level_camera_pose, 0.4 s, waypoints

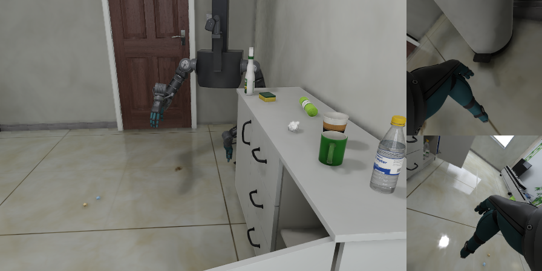R -289 674 1845, 0 100 0, -21 0 -98, 96, tips 15 -12 123, 21 106 124, 4 106 125, -13 107 122. L 200 1123 2198, -6 97 -24, -21 -25 -94, 96, tips 15 12 123, 21 -106 124, 4 -106 125, -13 -107 122. Base. Camera 1281, 0 38 92, 100 1 0
R428668711500600500479500402096t500500500i500500500m500500500r500500500 L550781800494597476479475406096t500500500i500500500m500500500r500500500 B500500500

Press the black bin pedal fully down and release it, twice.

R428669711 L559790814489597477460475412096
